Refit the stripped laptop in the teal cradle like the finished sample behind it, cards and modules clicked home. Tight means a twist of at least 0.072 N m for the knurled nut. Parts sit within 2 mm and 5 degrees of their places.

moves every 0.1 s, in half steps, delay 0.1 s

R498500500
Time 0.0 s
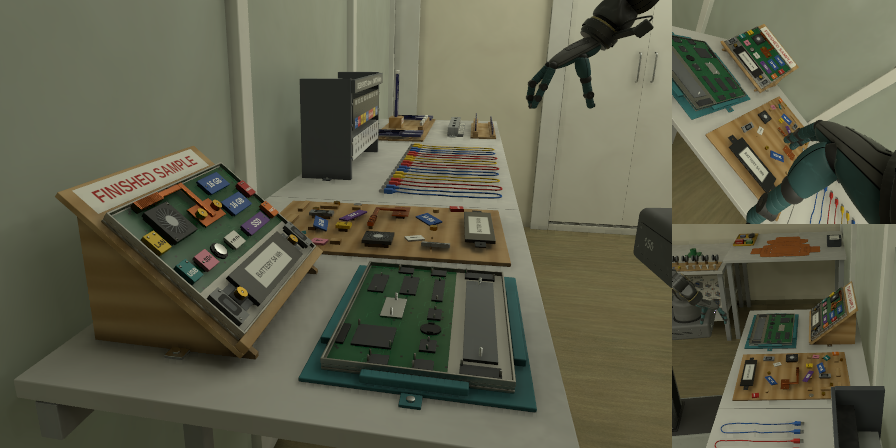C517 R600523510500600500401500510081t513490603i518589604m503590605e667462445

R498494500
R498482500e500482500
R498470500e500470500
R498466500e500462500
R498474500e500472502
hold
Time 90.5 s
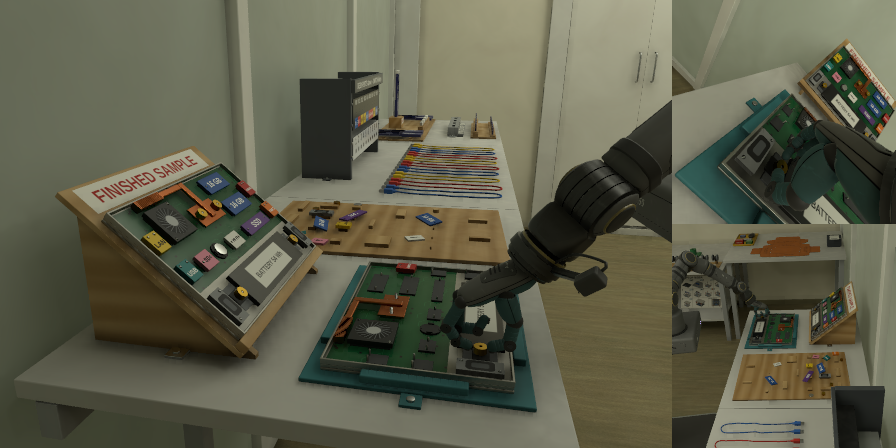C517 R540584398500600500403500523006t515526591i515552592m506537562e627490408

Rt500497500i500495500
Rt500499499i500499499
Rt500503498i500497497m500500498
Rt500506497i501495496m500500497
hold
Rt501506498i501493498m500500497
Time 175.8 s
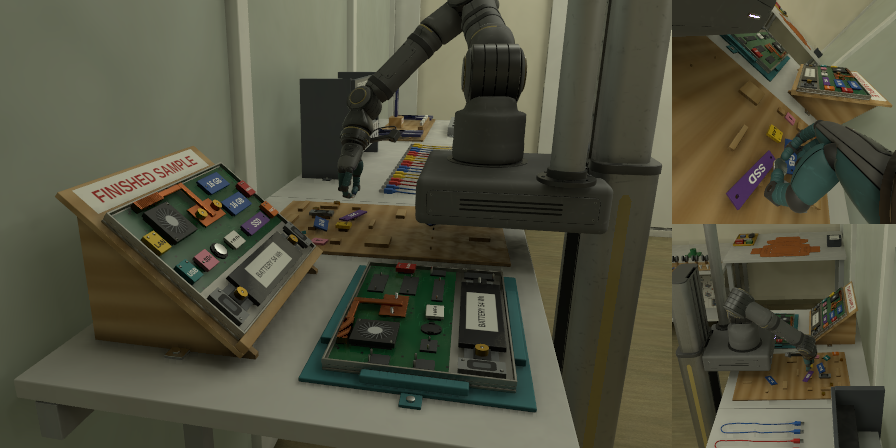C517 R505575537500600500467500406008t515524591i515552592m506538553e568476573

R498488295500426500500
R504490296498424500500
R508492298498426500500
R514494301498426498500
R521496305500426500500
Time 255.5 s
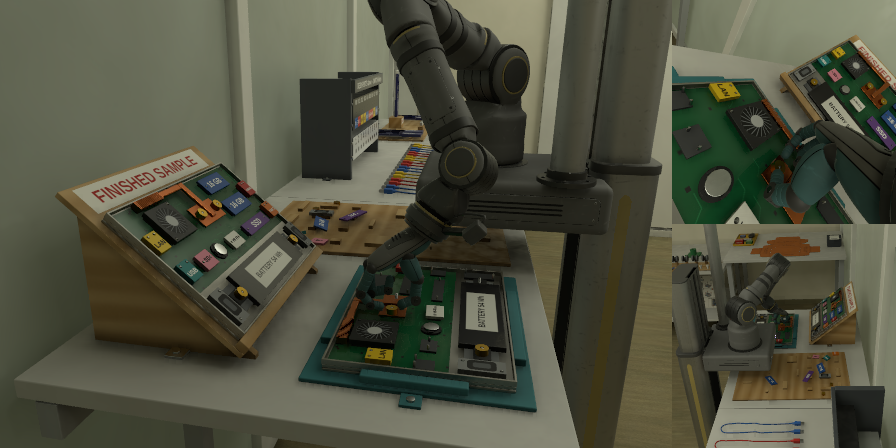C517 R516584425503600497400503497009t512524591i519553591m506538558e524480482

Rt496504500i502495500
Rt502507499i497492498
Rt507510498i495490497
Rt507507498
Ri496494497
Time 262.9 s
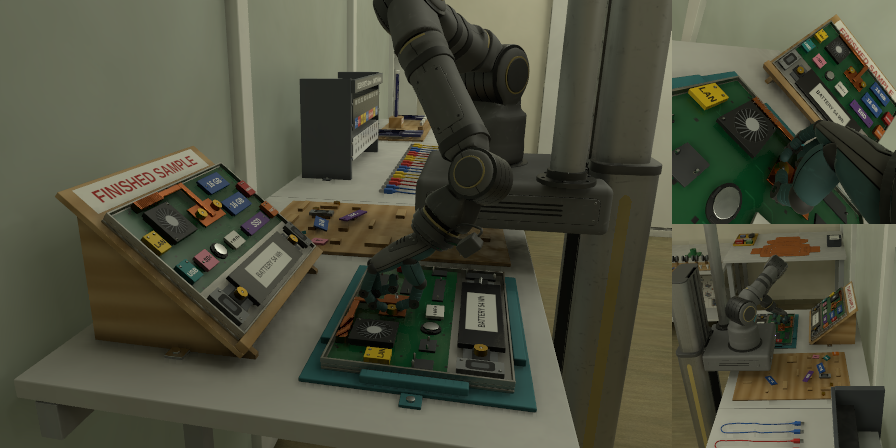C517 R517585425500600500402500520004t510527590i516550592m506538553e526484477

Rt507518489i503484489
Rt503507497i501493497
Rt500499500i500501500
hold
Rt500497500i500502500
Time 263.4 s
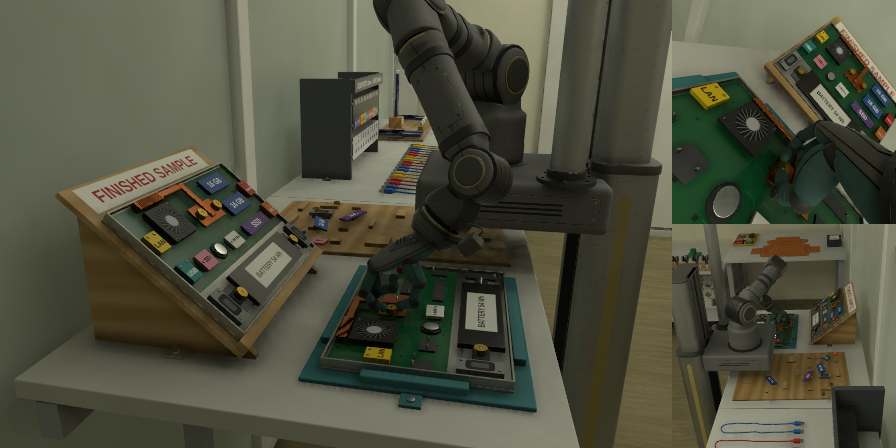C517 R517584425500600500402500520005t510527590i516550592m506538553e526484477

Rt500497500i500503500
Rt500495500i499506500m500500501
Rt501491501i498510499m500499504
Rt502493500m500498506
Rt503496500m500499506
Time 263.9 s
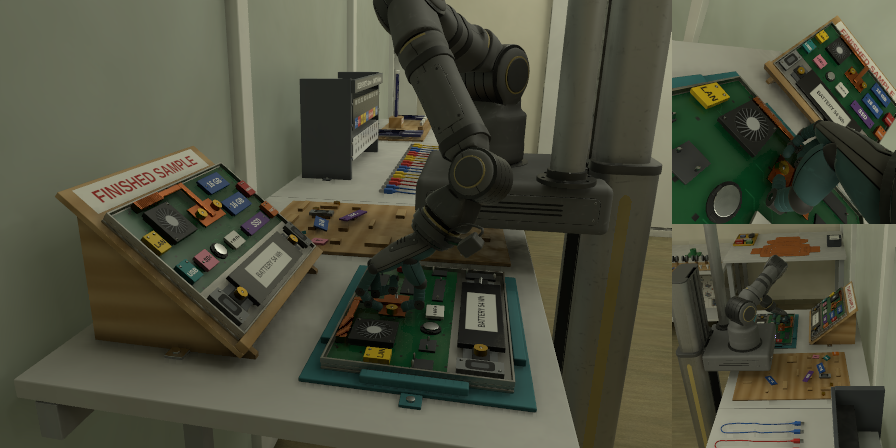C517 R517585425500600500402500520018t511518591i514560591m506537557e526484477

Rm500500505
hold
hold
R498492502500500498500m500500501
R498484502502500496500
R497470506505498491500
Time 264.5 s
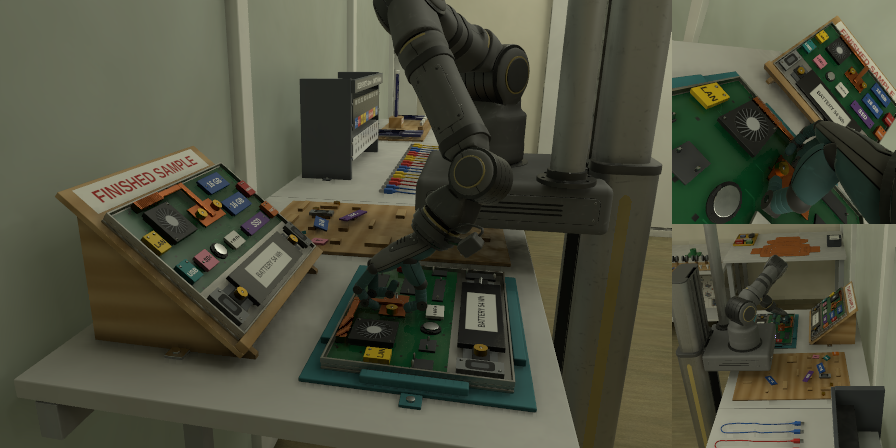C517 R517584425500600500402501520020t513517591i514562591m506537562e526483477

R493456513509494489500
R485450532510486485500
R478450555512474483500
R465462588510458481500
R456474615508444479500
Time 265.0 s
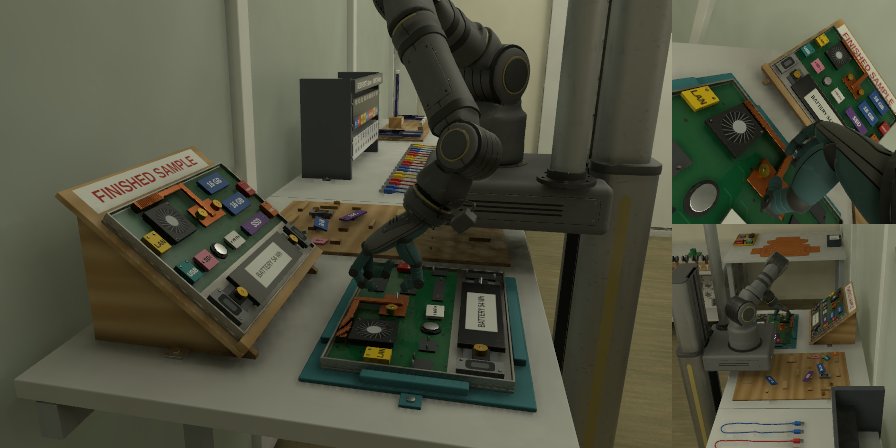C517 R515576429509599506401508512020t513517591i514562591m506537562e524475487

R447486645504432479500
R443492663500424482500
R443494673494418487500
R443494679489416491500e556436647
R445496681486414498500e557456649
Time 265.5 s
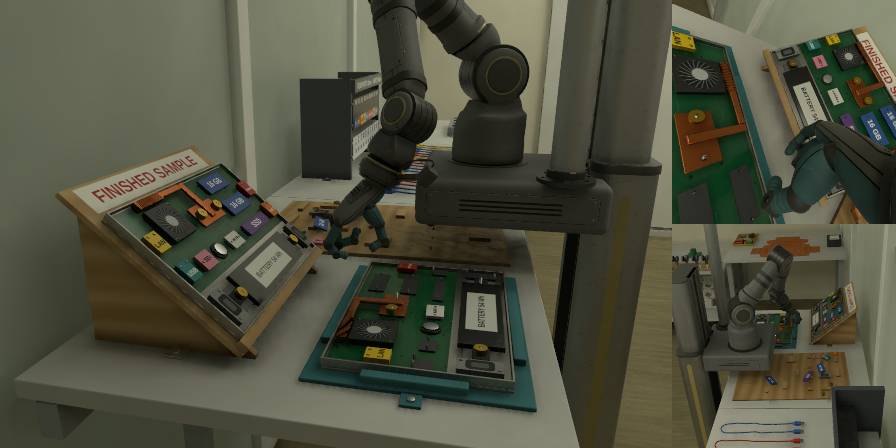C517 R505574457515598512408518467020t513517591i514562591m506537562e528460515

R450496683482416502500e552482659
R454496682481416506500
R455496676481420510500
R457496660481428514500
R463498639484438516500
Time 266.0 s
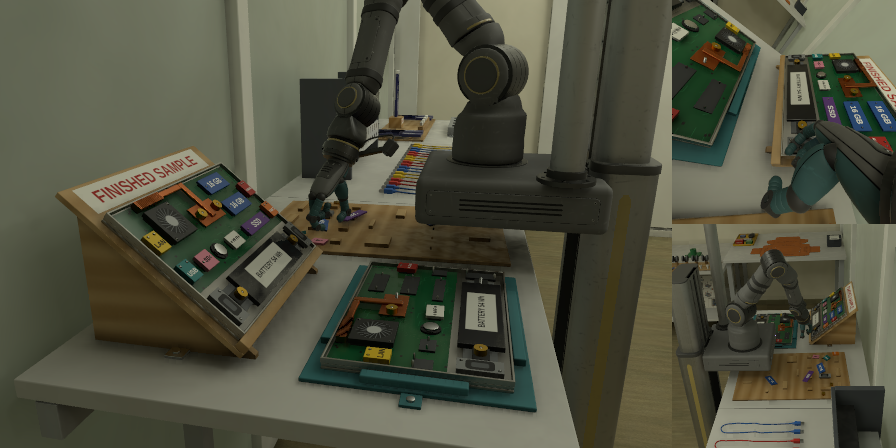C517 R494573490507600507439509421020t513517591i514562591m506537562e538461545

R471498606487454513500
R480500575493468511500
R489500543497482506500
hold
hold
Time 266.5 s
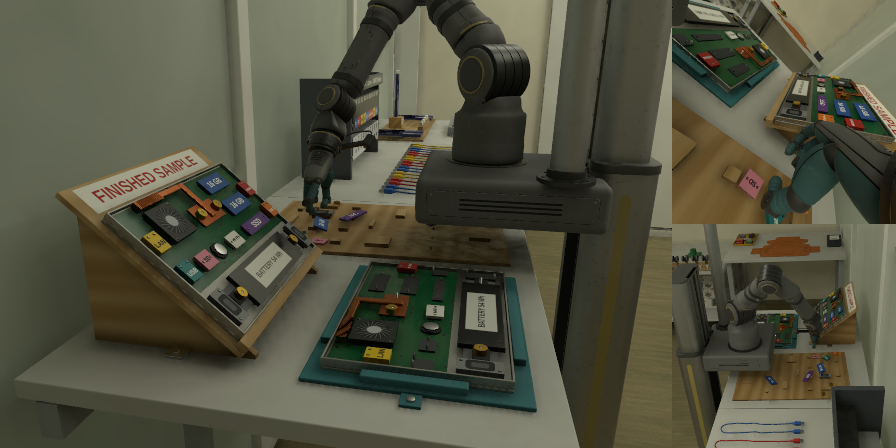C517 R490573507498600500462499408020t513517591i514562591m506537562e542466556

hold
hold
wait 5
R500506498
R500516500500498498500
R500532500
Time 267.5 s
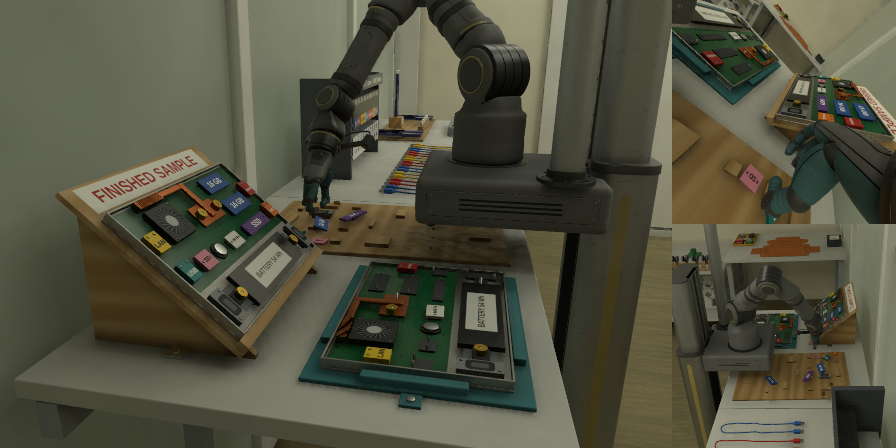C517 R490573507498600500462499407020t513517591i514562591m506537562e542466556

R500546500
R500556500500498498500
R502558500500496496500
R500556500
R500550500
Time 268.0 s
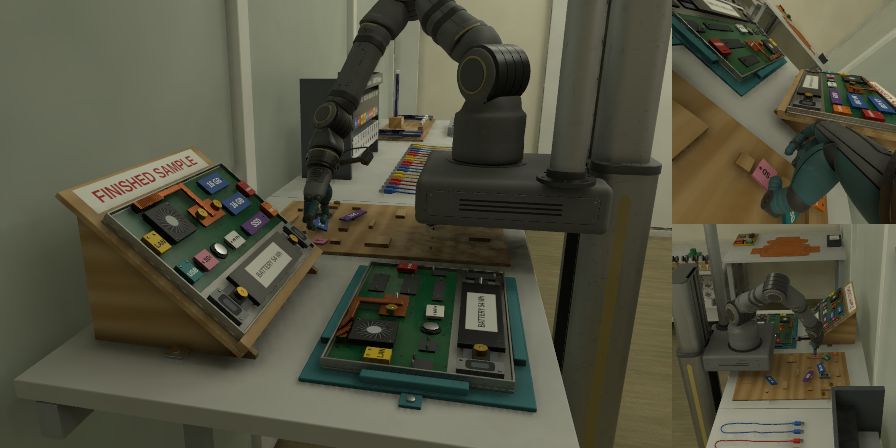C517 R490583507500600500464500407020t513517591i514562591m506537562e536474559

R500540500
R502530500
R502518502
R500510502
hold
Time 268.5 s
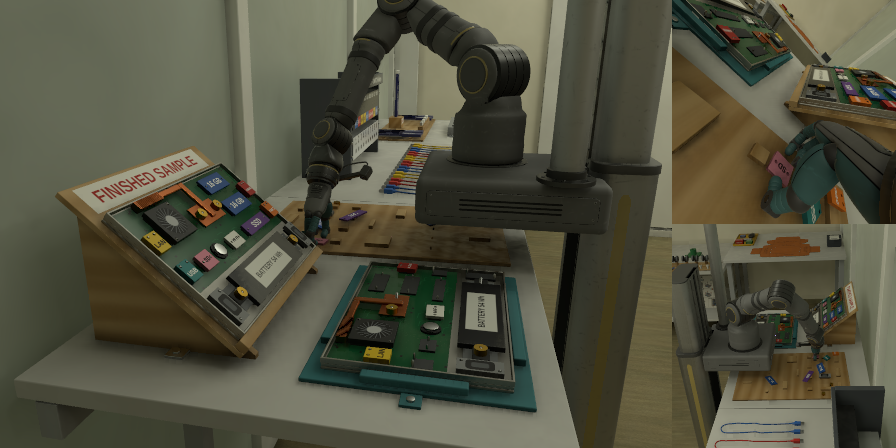C517 R490589507500600500464500407020t513517591i514562591m506537562e533479561

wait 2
Rt501505500i501496501
hold
Ri501495501
Rt500502500i500495500
Rt500502500i500495500
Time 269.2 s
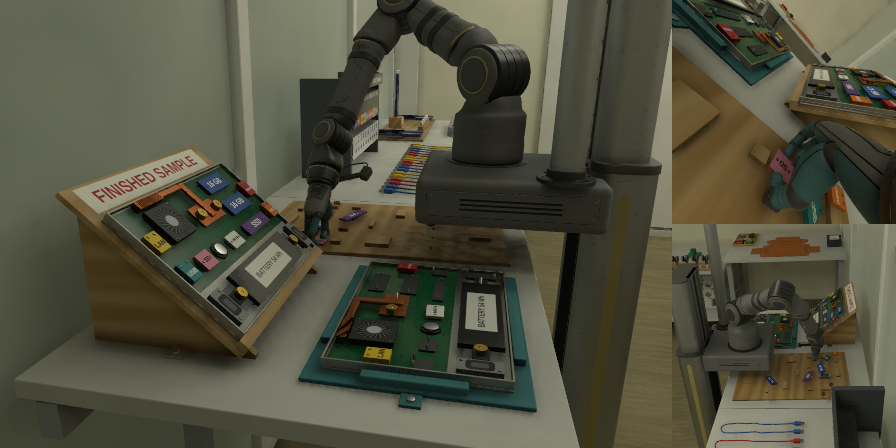C517 R490589507500600500464500407013t514521591i515558592m506537562e533479561

Rt500500499i500498499
Rt500504498i501495498m500500498
Rt500508497i501493496m500500497
Ri501493497
Rt501509497i502491497m500500497
hold
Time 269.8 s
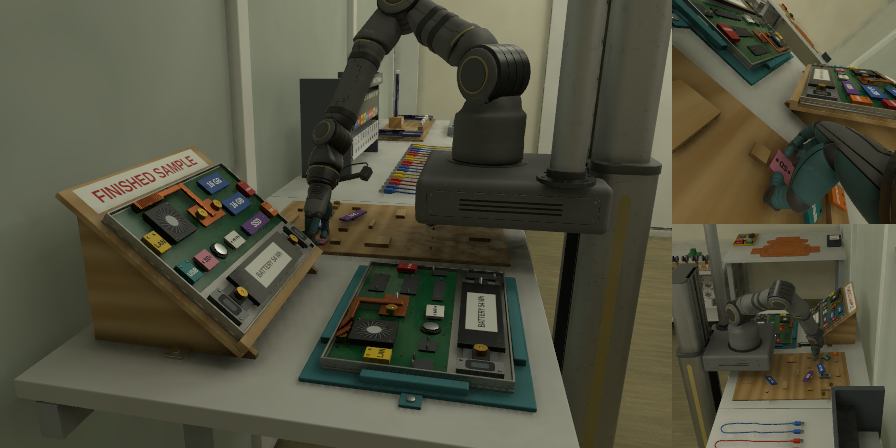C517 R490589507500600500464500407012t514522590i514556591m506537559e533479561

Rm500500497
hold
hold
R500490500m500500498
R500478500
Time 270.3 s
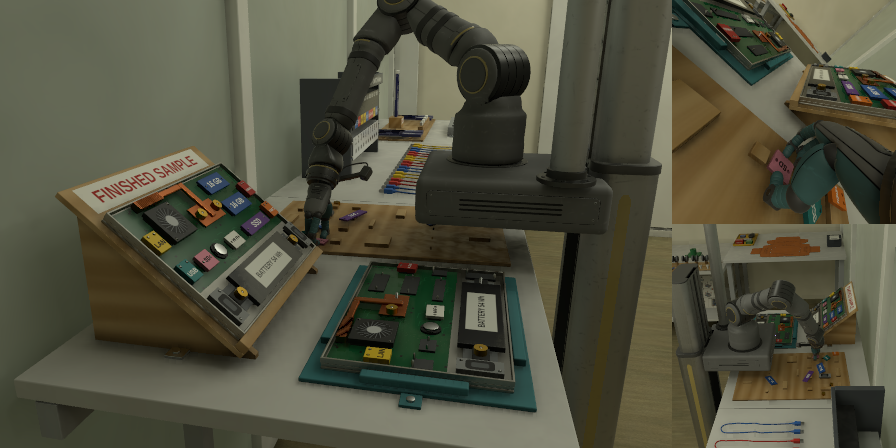C517 R490589507500600500464500407012t514522591i515556592m506537555e533479561

R502458496500498500500
R505440489500494500500t501509496m500501498
R511428471500486500500
R520424447498474498500
R531434414498460498500
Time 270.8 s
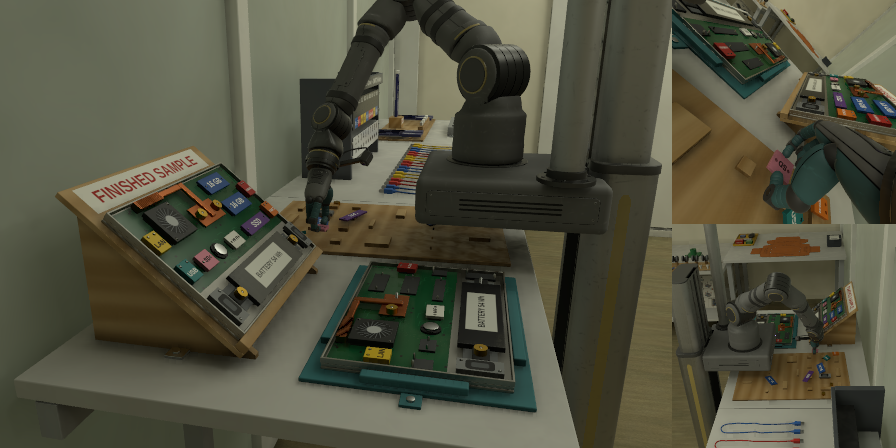C517 R491578503500600500470500405012t514522591i515556592m506538553e537470556

R542444385500446496500
R551456360500432496500
R557464341500424496500
R562470330500420496500
R564476328500418496500
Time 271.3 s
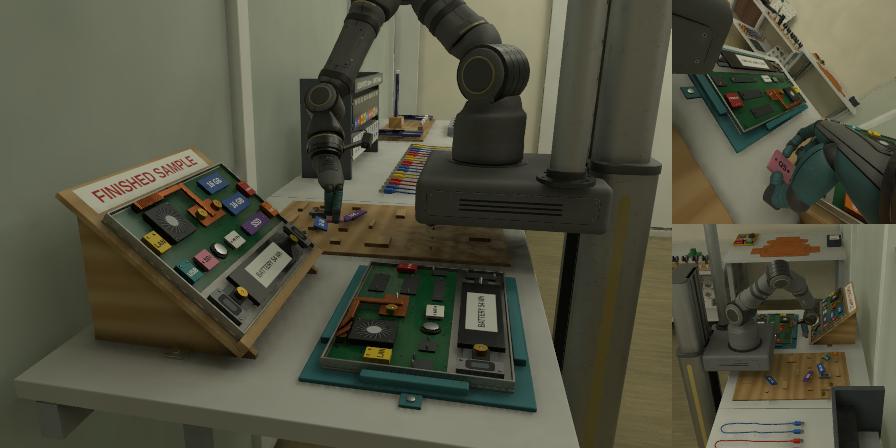C517 R500570478502600500511500401012t514522591i515556592m506538553e530466542

R565482326500416496500
R567490326502416496500
R567498324502416496500
R567504324502416498500e452560340
R567510324502416498500
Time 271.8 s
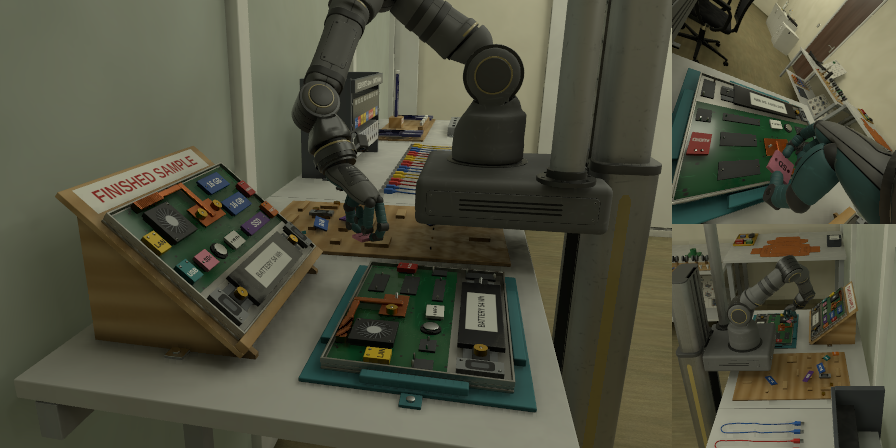C517 R512568444504600503562500421012t514522591i515556592m506538553e517473517

R567516326502418498500
R566520334502422498500
R560526349502428500500
R551532374500440500500
R539538401500452500500
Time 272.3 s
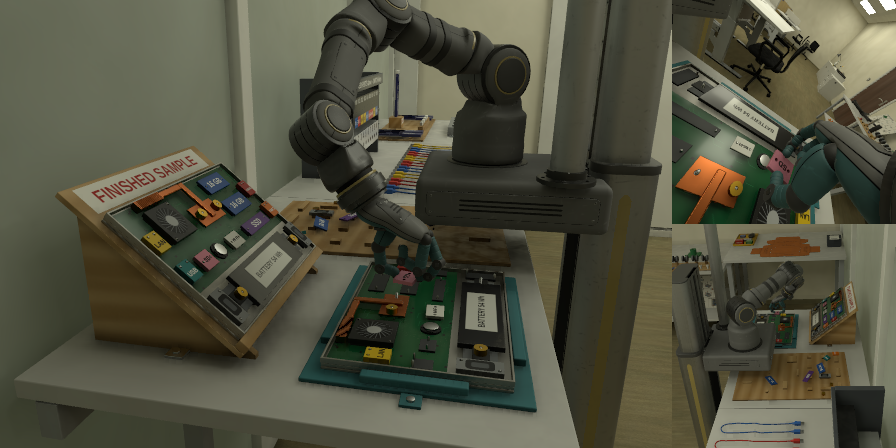C517 R523572413503600507592500461012t514522591i515556592m506538553e517491485

R527548435500468500500
R516556462
R506554483
R501544494498496502500
R500528498
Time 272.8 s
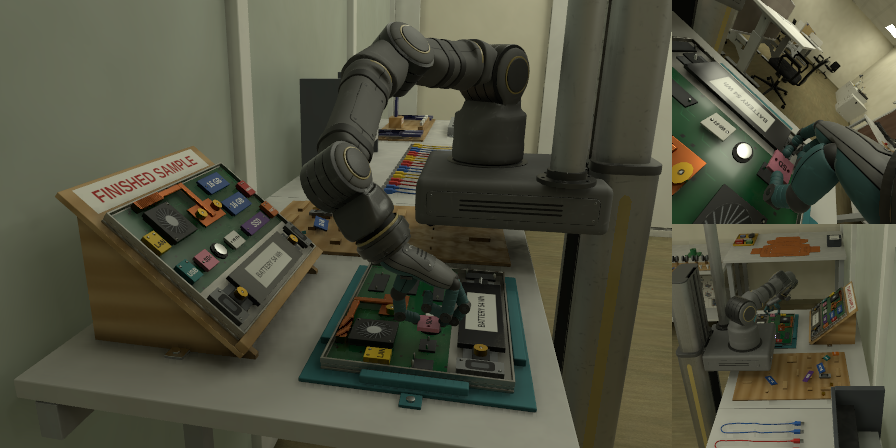C517 R526581404503600508597499475012t514522591i515556592m506538553e522505473

hold
hold
hold
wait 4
R500496504
hold
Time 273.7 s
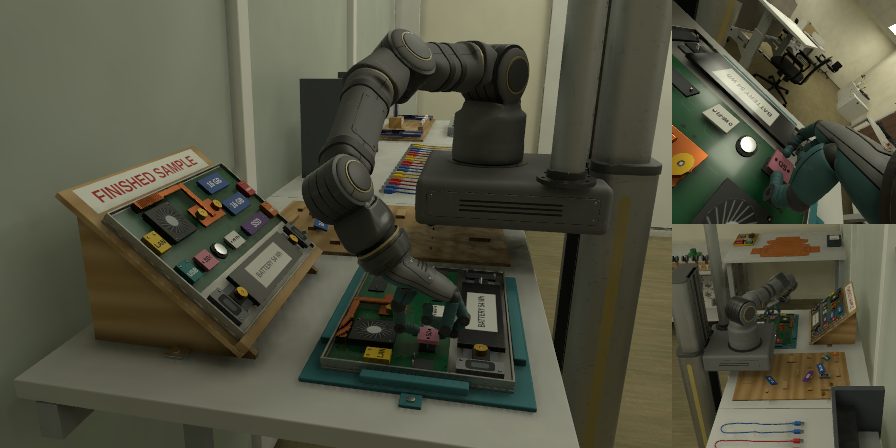C517 R526583404502600507597500476012t514522591i515556592m506538553e522506473

hold
hold
R498498502
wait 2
R498500502498500498500
R500504502496500498500
R500506502494500497500
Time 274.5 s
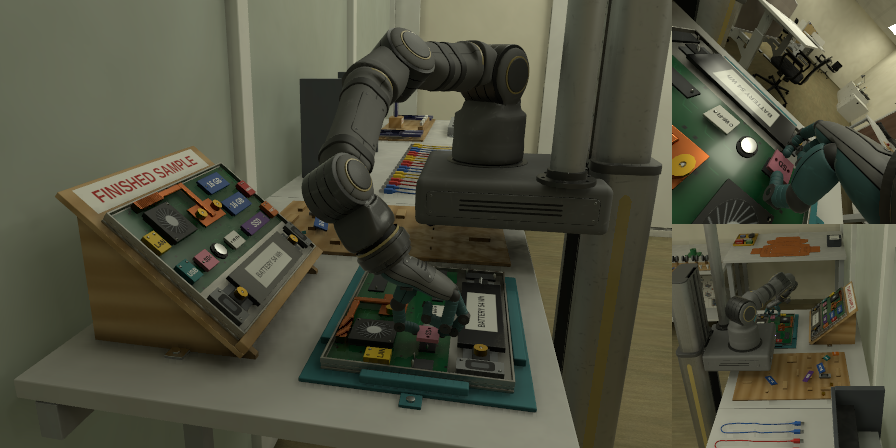C517 R526583404502600507597500476012t514522591i515556592m506538553e522506473

R500510502
R500510502
R500510502
R498510502
R498510502
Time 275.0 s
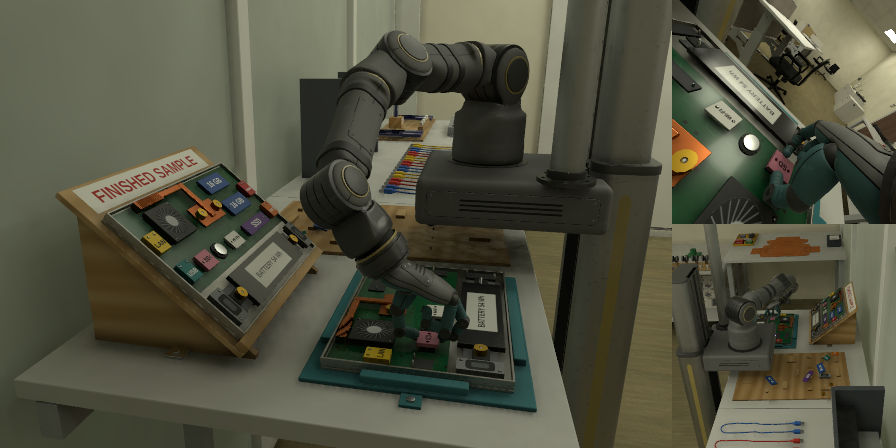C517 R526585404503600504597498476012t514522591i515556592m506538553e521507473

R500508502t502509497i501490495
R500498502
hold
hold
hold
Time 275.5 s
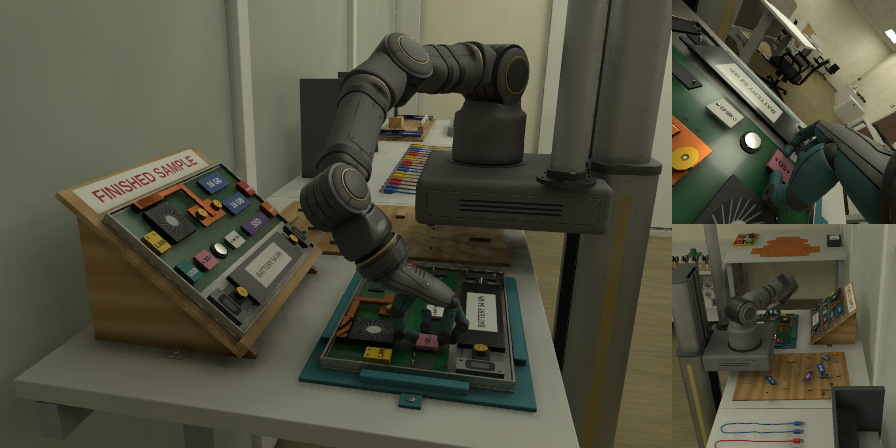C517 R526586404503600504597498476012t515522591i515556592m506538553e522507473

hold
hold
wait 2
R500500502500494500500
R500500502500488500500
hold
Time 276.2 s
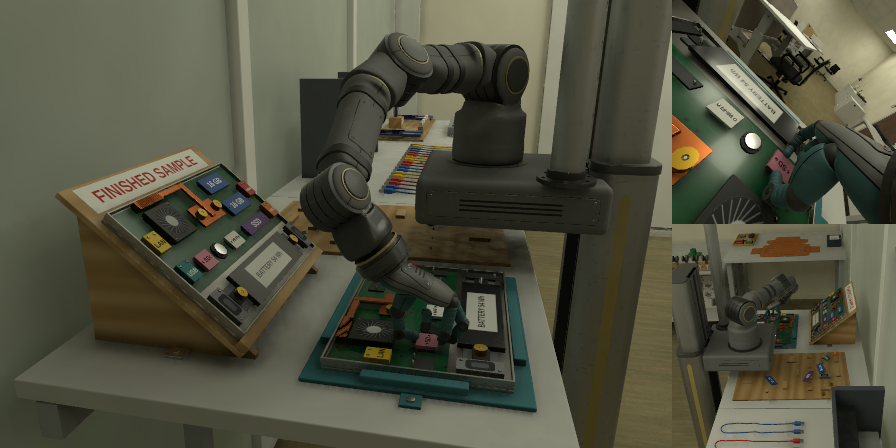C517 R526586404503600504598498478012t516522591i515556592m506538553e522508473

hold
hold
hold
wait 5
Rt500506498i501494498
Rt500501500i500498500
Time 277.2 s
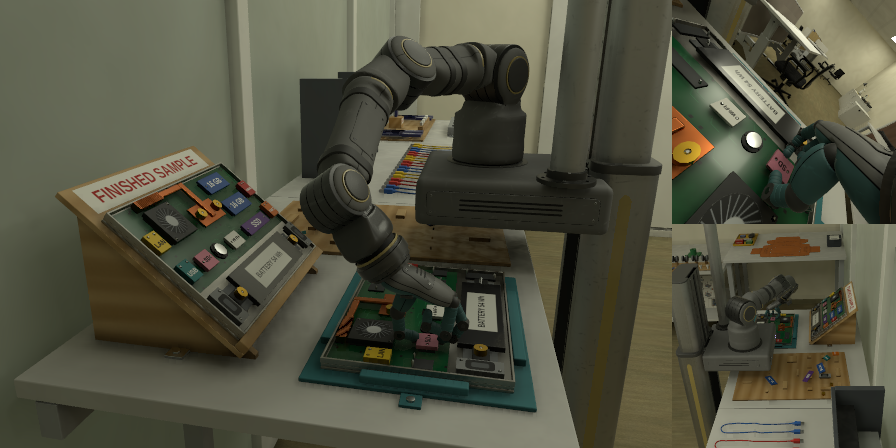C517 R526586404503600505598498481012t516522591i515556592m506538553e523508472

Rt500499500i500501500
Rt500498500i500502500
Rt500497500i500502500
R498498502i500502500
hold
Rt500498500
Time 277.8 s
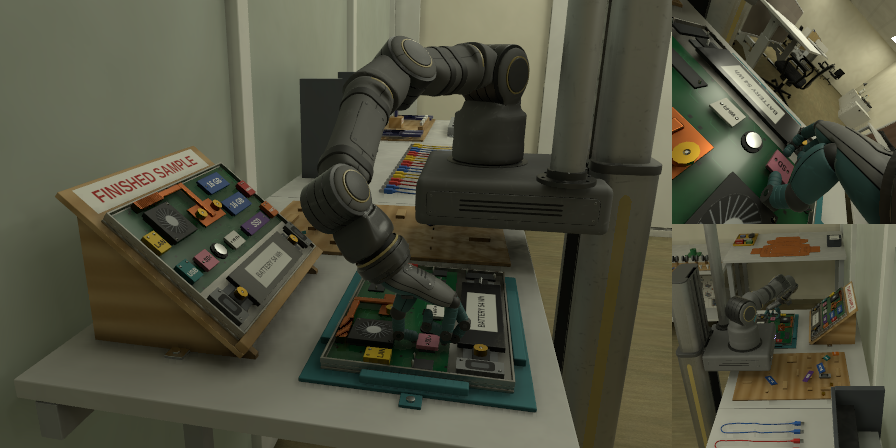C517 R526586404503600505598498481016t516520591i515559592m506538553e523508472

R498498502t500497500
R498492500496500502500t499497500
R498486498494500503500
R498482496492500505500
R498482496492500505500t499501500m500499504
R500486498t499502500i499500500m500500505
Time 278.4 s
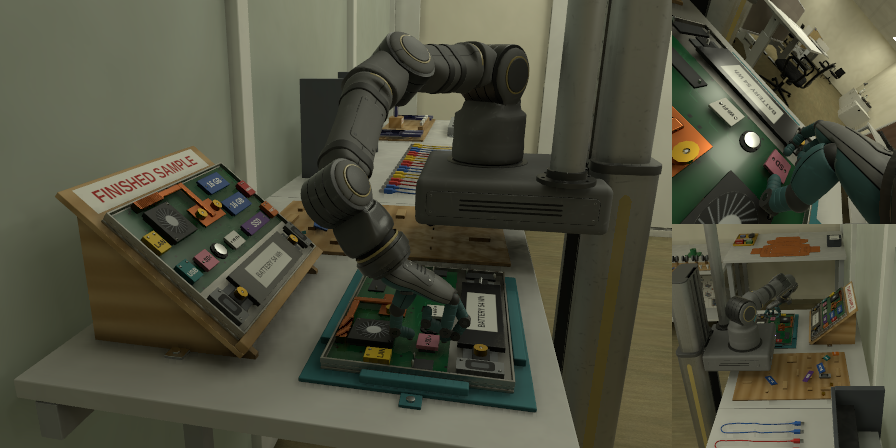C517 R526584404501600502598500481019t515517591i515559592m506538553e522506473

Rm500500505
Rm500500505
Rm500499504
Rm500499503
hold
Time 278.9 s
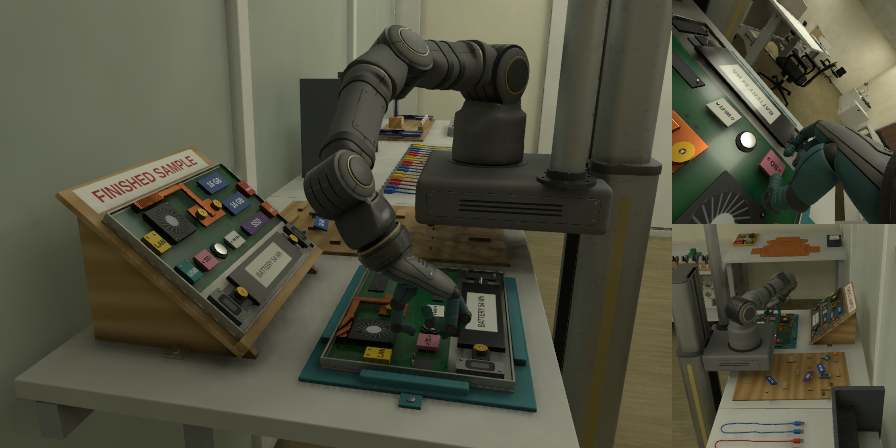C517 R526583403500600500598500481016t514519591i514559592m506536561e522505474

Rt500504500i500496500
R498498502t500505500i501495500
R498496502498500498500i501495500
Rt500503500i500495500
Ri500495500
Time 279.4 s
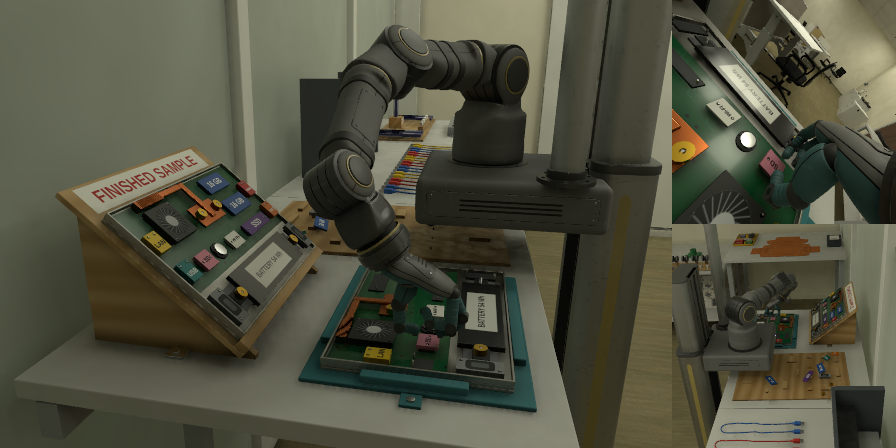C517 R526583403500600500598500481008t514524591i515553592m506536562e521504474

Rt500502500i500495500
R500500502t500503500i501495500
R500504502t500503500i501495500
R500508502t500503500i501495500m499500501
R500510502t500504499i500495499
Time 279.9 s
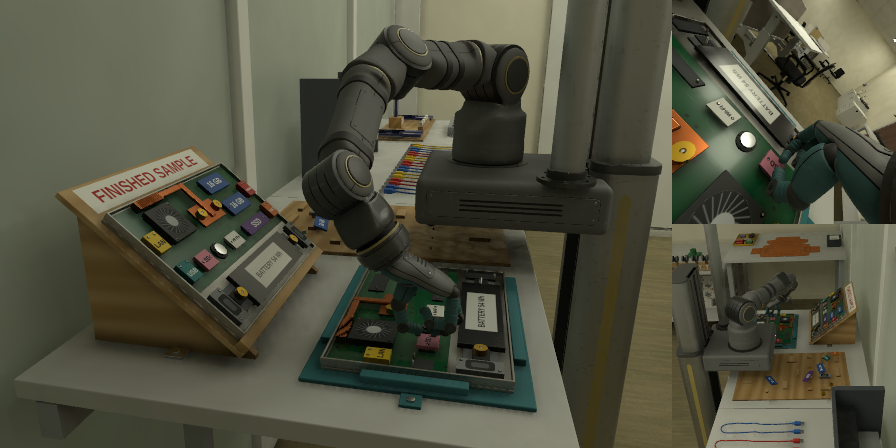C517 R526583403500600500598500481000t514528591i516545592m505536562e521505474

R500512500t500504499i500497499
R500514500t500504500
R500516502t500504500
R502516502t500504500
R502520502t500504500
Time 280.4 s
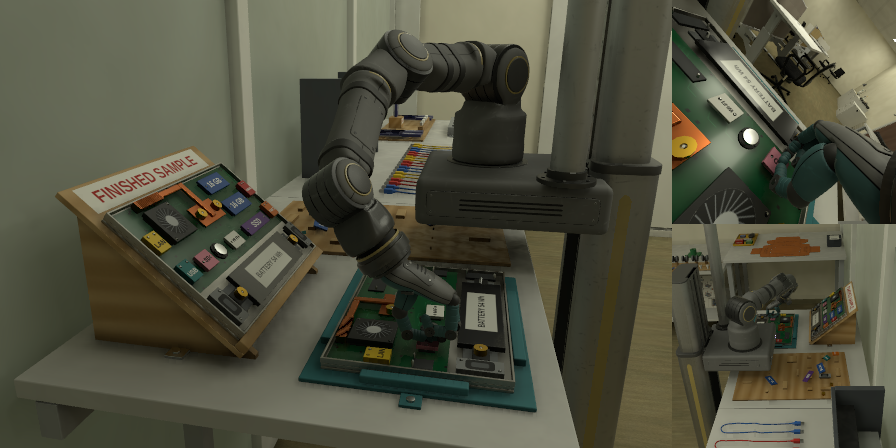C517 R526585403500600499598499481000t514533590i516543591m505536562e522506473

R502524502
R502528502
R502528502t500503501
hold
hold
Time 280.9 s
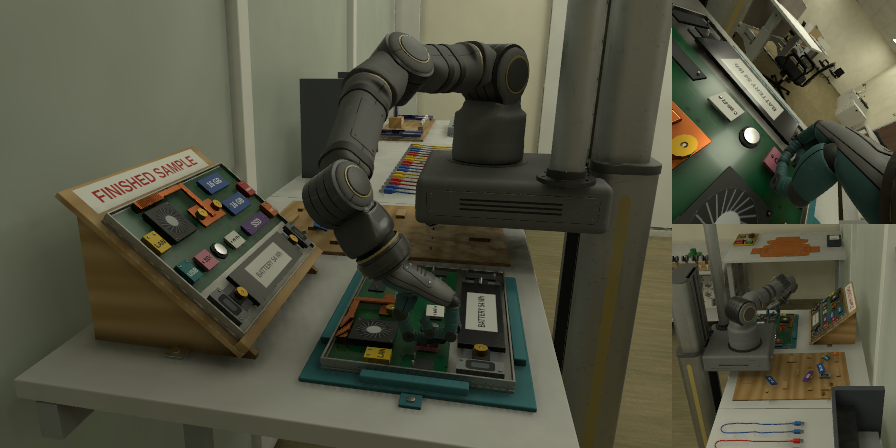C517 R526585403500600499598499480000t514534589i516543590m505536562e522507473

R502526502502498500500t501501500i500499501m500501500
Rt501506497i501495498m500500498
Rt502511494i502491495m500500497
hold
Rm500500497
hold
